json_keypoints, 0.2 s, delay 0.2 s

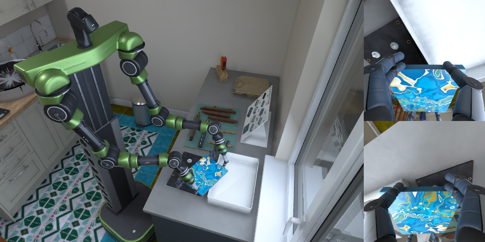R 535 77 143, 0 10 -99, -100 1 0, 84, tips 0 -52 145, 12 50 147, -12 49 147. L 571 341 148, -2 -9 -100, 97 -23 0, 79, tips 0 48 146, 12 -49 147, -12 -47 147. Base. Camera 1067 -597 1443, -47 57 -67, 79 61 -3
{"right": {"points": [535.3, 64.9, 262.2, 587.1, 76.7, 142.6, 482.7, 77.7, 143.0], "thumb": [0.0, -51.9, 145.1], "index": [11.5, 49.7, 146.9], "middle": [-11.5, 49.4, 146.6]}, "left": {"points": [573.4, 351.4, 267.3, 618.6, 329.3, 147.7, 522.7, 352.1, 147.8], "thumb": [0.0, 47.8, 145.9], "index": [11.5, -48.5, 146.9], "middle": [-11.5, -47.3, 146.9]}, "base": [0.0, 0.0, 0.000]}

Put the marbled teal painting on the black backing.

{"right": {"points": [537.3, 73.6, 262.9, 589.6, 85.7, 143.4, 484.2, 86.1, 143.7], "thumb": [0.0, -52.7, 144.8], "index": [11.5, 50.1, 146.9], "middle": [-11.5, 49.9, 147.1]}, "left": {"points": [573.9, 354.9, 264.2, 620.4, 330.7, 144.9, 521.5, 355.0, 144.8], "thumb": [0.0, 49.2, 145.7], "index": [11.5, -48.9, 146.9], "middle": [-11.5, -49.0, 146.8]}, "base": [0.6, 1.1, 0.002]}
